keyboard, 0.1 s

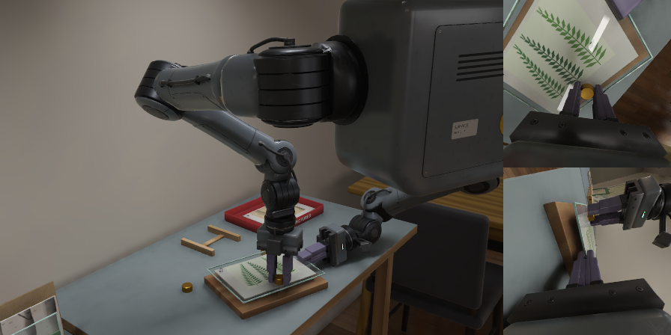R 121 641 1183, -84 13 -52, -11 -99 -7, 4. L 56 627 1071, 0 100 0, 93 0 -36, 25. Base. Camera 682, 0 32 95, 100 1 0

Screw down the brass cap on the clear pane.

R> z15 L> z17
